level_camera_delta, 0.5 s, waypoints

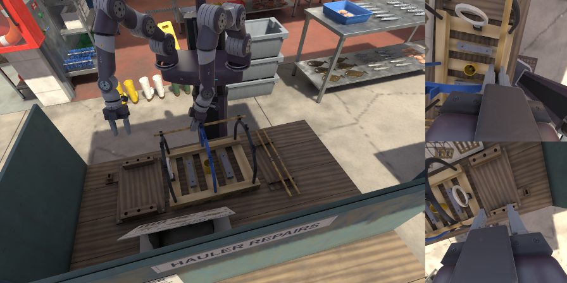R -447 701 694, 2 94 -34, -100 0 -6, 48. L -136 771 778, -38 92 -10, -24 1 97, 11. Base. Camera 1033, -4 75 66, 100 5 0

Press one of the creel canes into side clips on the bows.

R500499501500500500500 L501494501500500499489 B500500500
